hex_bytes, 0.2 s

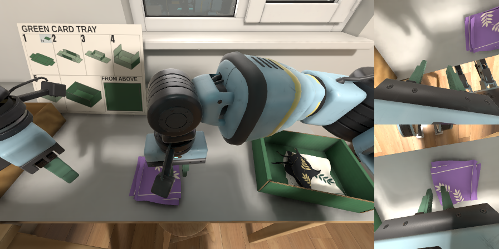R -23 326 159, -2 100 1, -100 -2 -9, 21. L -252 265 135, 1 100 -1, 87 -2 -49, 50. Base. Head 0 46. Camera 1148, 0 72 70, 100 0 0

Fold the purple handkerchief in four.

805800832800800800CE68008008008008008008AD800800800800800
